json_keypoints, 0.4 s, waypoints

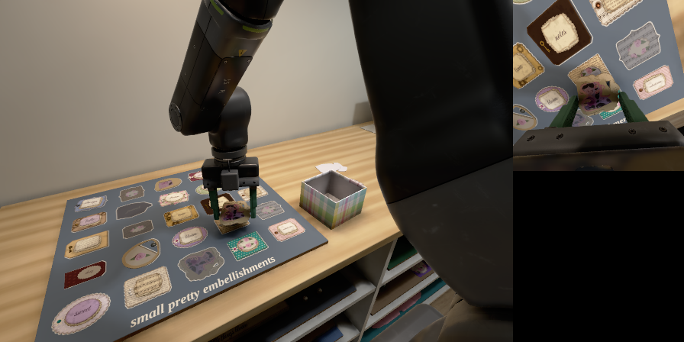R 482 56 59, -10 2 -99, -46 -89 2, 69. Base. Camera 84 215 403, 77 -41 -49, -48 -88 -1
{"arm": {"points": [494.4, 53.1, 178.7, 502.9, 95.5, 58.3, 461.9, 16.7, 60.4]}, "base": [0.0, 0.0, 0.000]}

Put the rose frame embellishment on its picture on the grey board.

{"arm": {"points": [453.3, 115.8, 175.1, 485.2, 145.7, 55.2, 403.4, 117.0, 57.6]}, "base": [0.0, -0.1, 0.000]}
